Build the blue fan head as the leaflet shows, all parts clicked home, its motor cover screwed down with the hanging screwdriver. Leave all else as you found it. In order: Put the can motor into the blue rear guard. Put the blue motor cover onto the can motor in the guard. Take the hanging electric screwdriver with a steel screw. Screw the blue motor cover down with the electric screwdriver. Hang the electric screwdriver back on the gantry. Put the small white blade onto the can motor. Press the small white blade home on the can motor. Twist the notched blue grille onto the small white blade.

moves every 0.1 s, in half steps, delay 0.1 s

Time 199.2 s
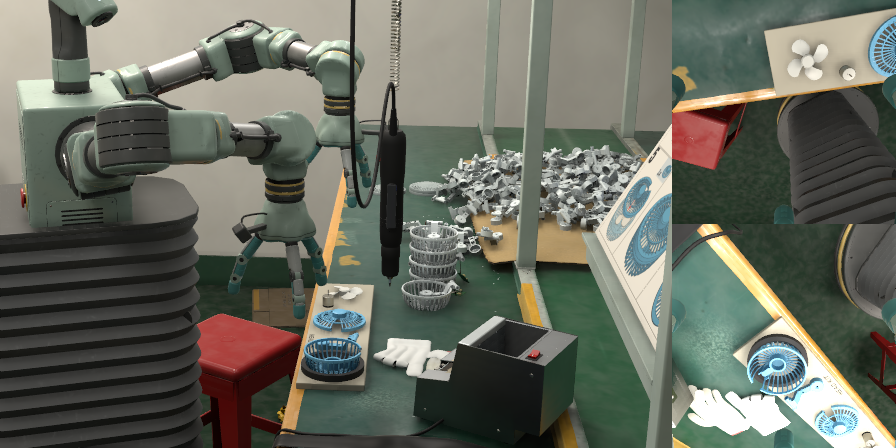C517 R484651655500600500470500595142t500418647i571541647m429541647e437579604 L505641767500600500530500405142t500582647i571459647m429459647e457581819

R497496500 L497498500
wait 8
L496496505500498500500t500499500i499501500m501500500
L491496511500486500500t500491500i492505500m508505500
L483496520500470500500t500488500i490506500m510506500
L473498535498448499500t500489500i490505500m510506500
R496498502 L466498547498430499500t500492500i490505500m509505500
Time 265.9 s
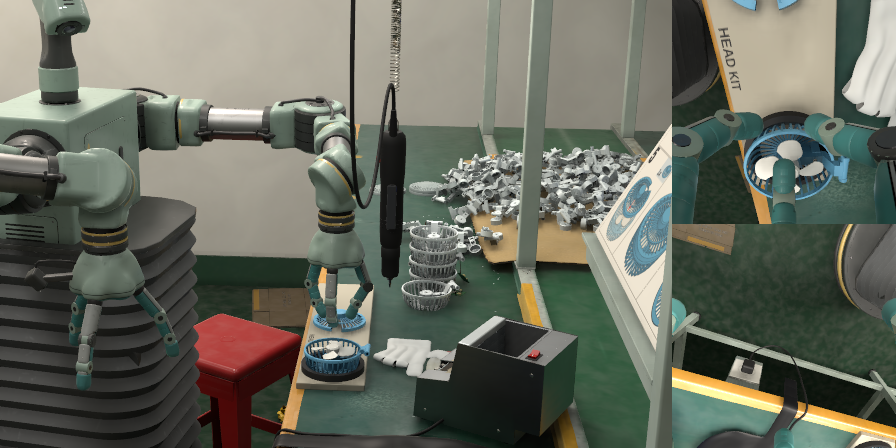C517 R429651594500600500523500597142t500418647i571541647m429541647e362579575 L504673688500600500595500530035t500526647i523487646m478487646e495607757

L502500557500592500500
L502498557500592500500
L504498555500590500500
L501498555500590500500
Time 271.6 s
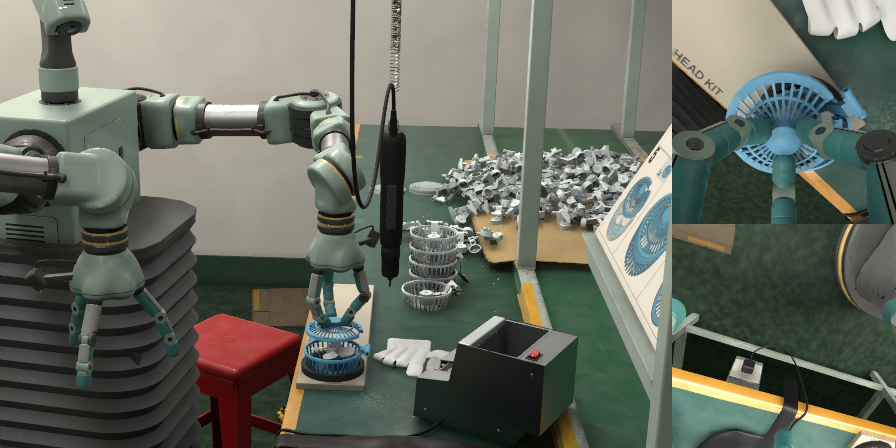C517 R429651594500600500523500597142t500418647i571541647m429541647e362579575 L503671676500600500599500485021t500518646i516490646m483490646e493603745

L497496469498466499500
hold
hold
hold
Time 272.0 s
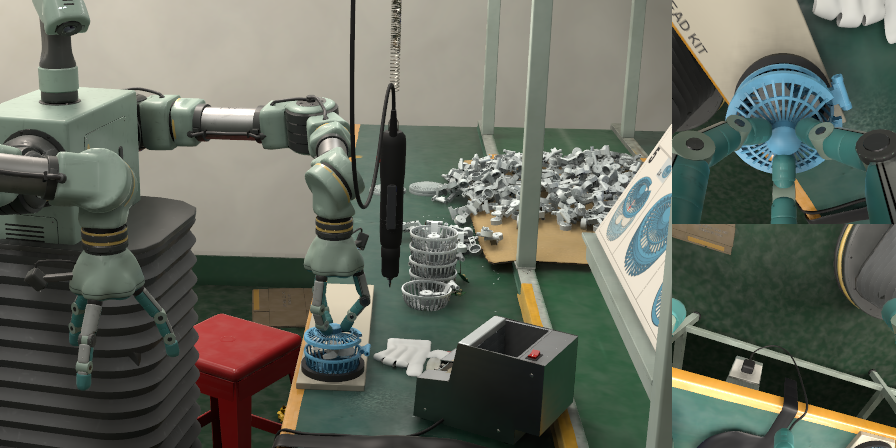C517 R429651594500600500523500597142t500418647i571541647m429541647e363579575 L503671672500600500600500499021t500518646i516490646m483490646e492604741

hold
L497512503500502500500
L497524503500504500500
L497530503
L497528503
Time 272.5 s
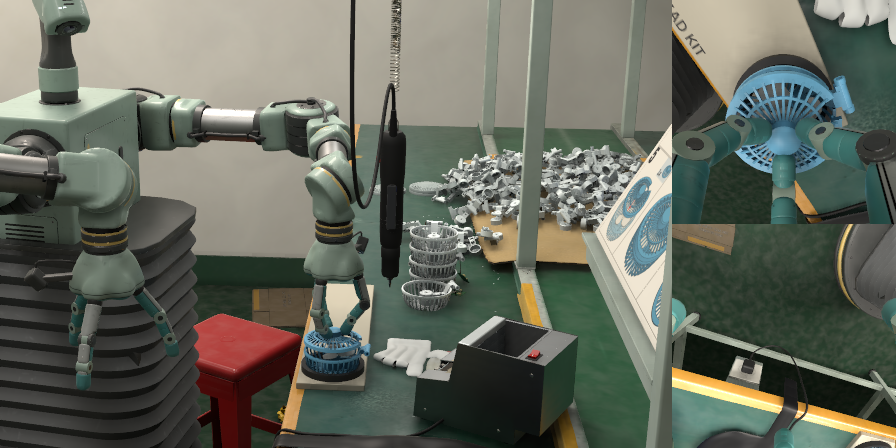C517 R429651594500600500523500597142t500418647i571541647m429541647e363579575 L503674672500600500600500498021t500518646i516490646m483490646e492606741

L497522503
L497520503
L497522503
L497526503
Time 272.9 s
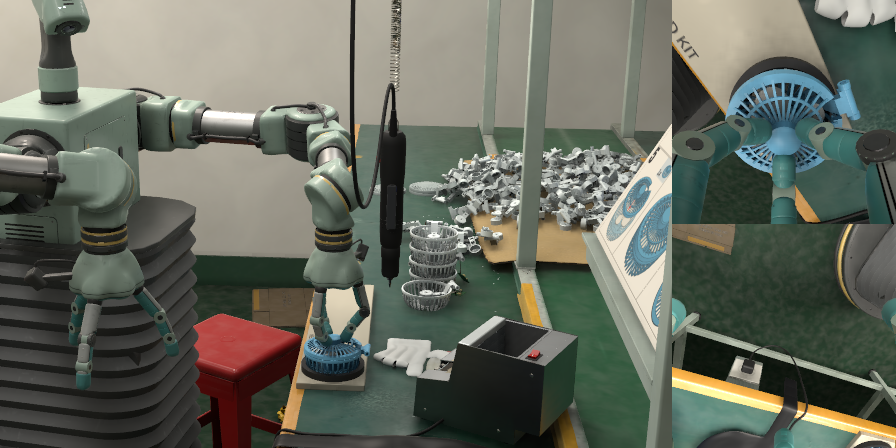C517 R429651594500600500523500597142t500418647i571541647m429541647e363579575 L503676672501600500600499498021t500518646i516490646m483490646e492607741

hold
hold
L497512503
L497502503
L497500503
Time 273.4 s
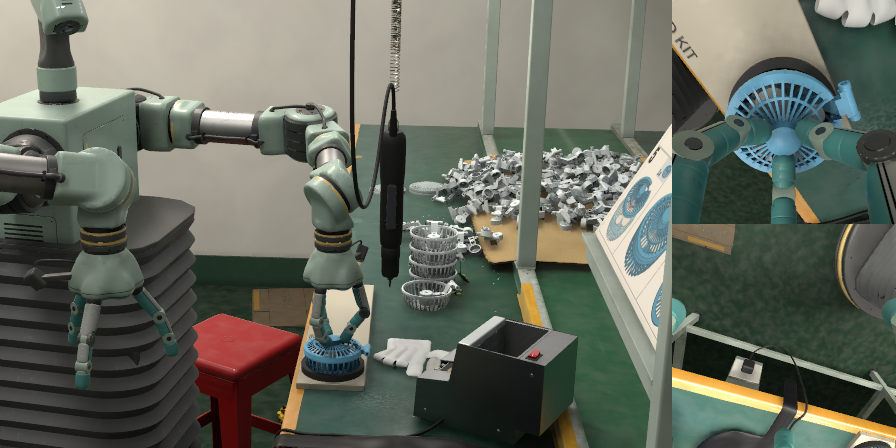C517 R429651594500600500523500597142t500418647i571541647m429541647e363579575 L503676672501600500600499498021t500518646i516490646m483490646e492608741

hold
hold
hold
L497496503
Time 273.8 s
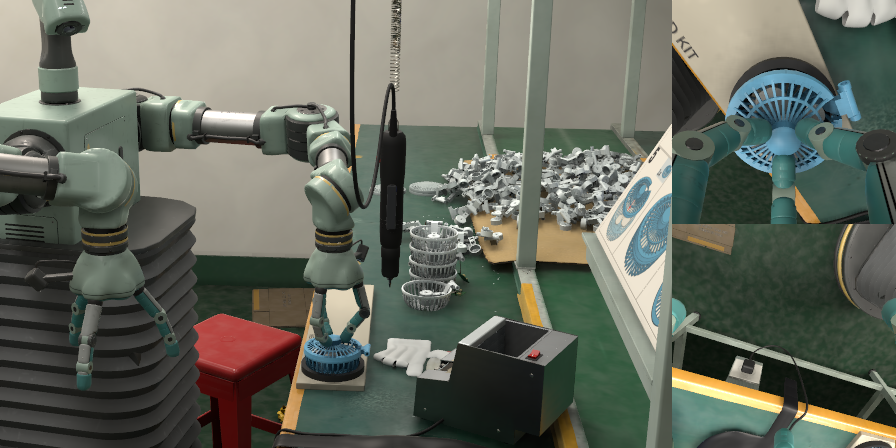C517 R429651594500600500523500597142t500418647i571541647m429541647e363579575 L503676672500600500600500498021t500518646i516490646m483490646e492607741

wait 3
L499500502t500497499i496503498m504503498
L499502502t500499500i499501500m501500500
Lt500501500i501499500m499499500
L497498503t500503500i502499500m498499500
L497482503t500504500i503498500m497498500
L496458505t500507500i506496500m494497500
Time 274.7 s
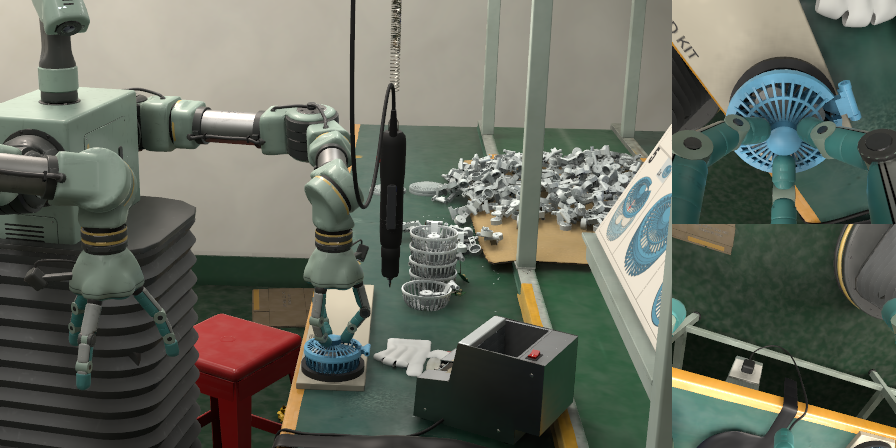C517 R429651594500600500523500597142t500418647i571541647m429541647e363579575 L503676672500600500600500498026t500521647i518489646m481489646e492607741

L484426516t500509500i509495500m493496500
L468406533i507497500
L445402553
L430414569
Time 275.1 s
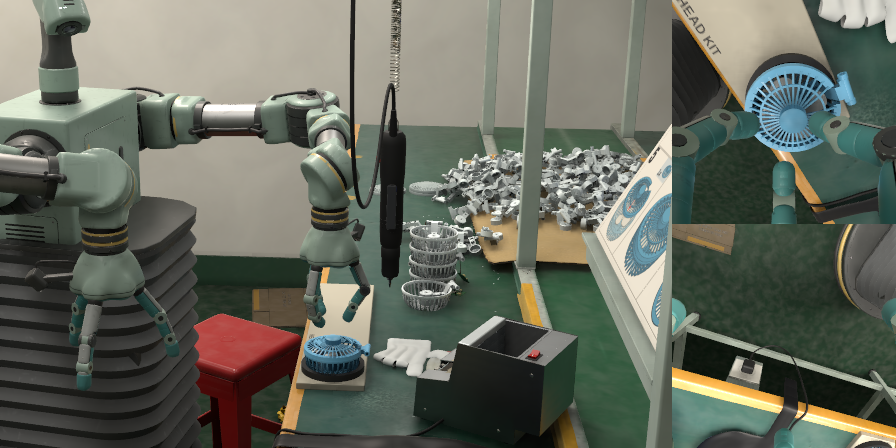C517 R429651594500600500523500597142t500418647i571541647m429541647e363579575 L501665674500600500600500498042t500529647i525485646m475486646e493601743

L431432567
L443452556
L463470535
hold
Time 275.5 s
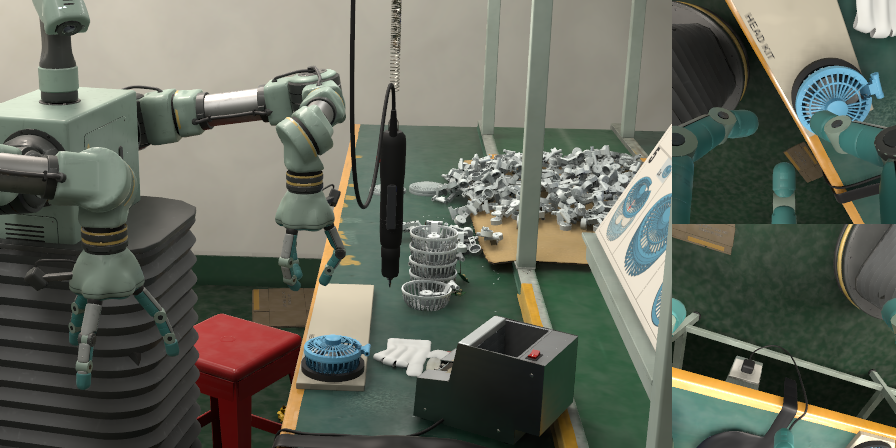C517 R429651594500600500523500597142t500418647i571541647m429541647e363579575 L491655684501600500600499498044t500530647i526485646m474485646e494593754

hold
L496496505
hold
hold
hold
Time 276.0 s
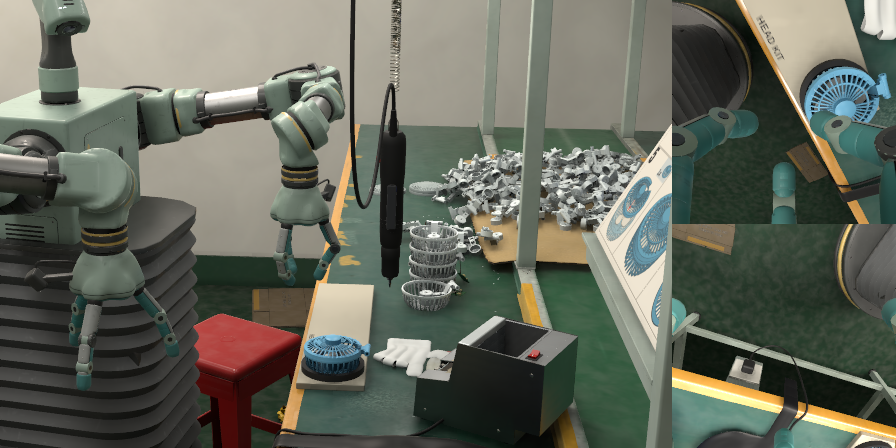C517 R429651594500600500523500597142t500418647i571541647m429541647e363579575 L489654685500600500600500498044t500530647i526485646m474485646e494592756

hold
L499498502
hold
hold
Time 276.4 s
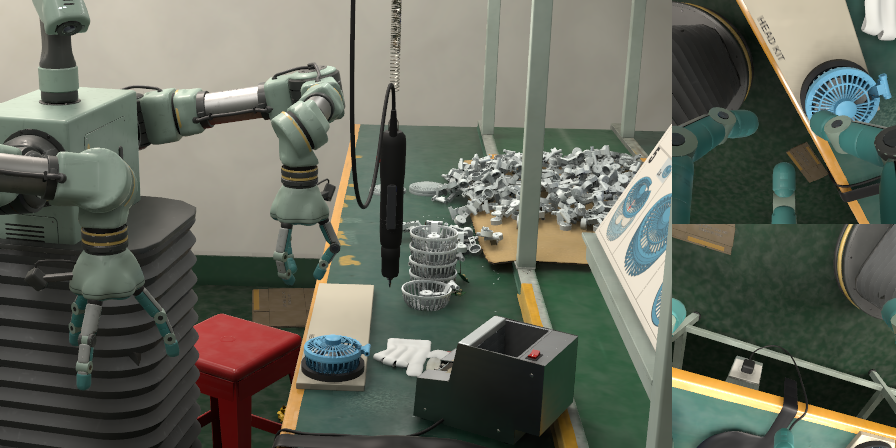C517 R429651594500600500523500597142t500418647i571541647m429541647e363579575 L489654685500600500600500498044t500530647i526485646m474485646e494592756

hold
hold
hold
hold
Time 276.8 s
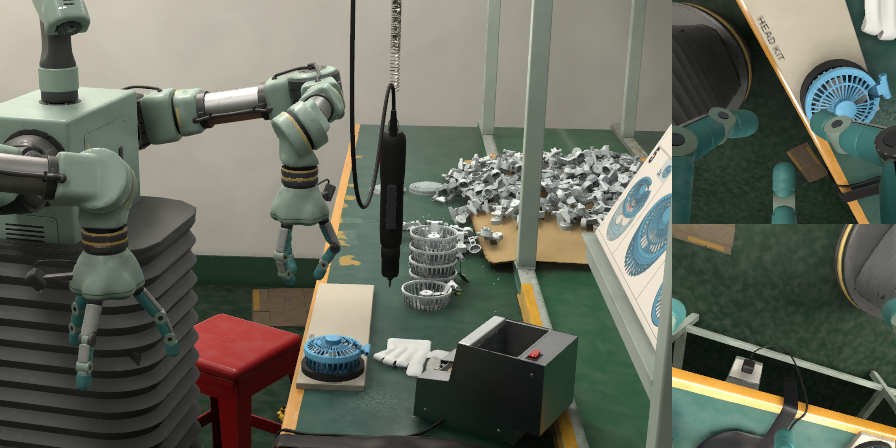C517 R429651594500600500523500597142t500418647i571541647m429541647e363579575 L489654685500600500600500498044t500530647i526485646m474485646e494592756

done
